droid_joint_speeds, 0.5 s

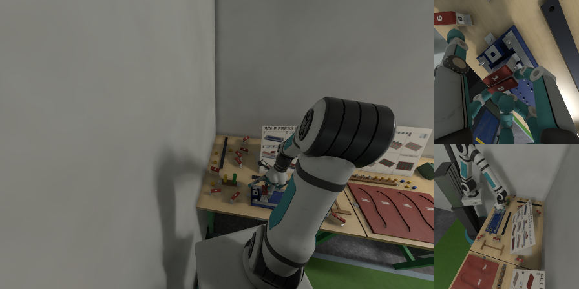R joints 36 14 130 2 51 76, 329 -188 878, -19 18 -97, -40 -91 -8, 80, tips 0 -107 138, 34 -10 147, -9 -12 117, 13 -18 91, -35 -12 148. Torso joints 623. Base. Camera 21 167 1574, 71 -16 -69, -23 -97 0

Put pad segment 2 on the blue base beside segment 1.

[0.00, -0.02, 0.00, 0.00, 0.02, 0.00, 0.49, 0.000, 0.000, 0.000, 0.000, 0.000, 0.000, 0.000, 0.000, 0.000, 0.000, 0.000, 0.000, 0.000, 0.000, 0.000, 0.000, 0.000, 0.000, 0.000]
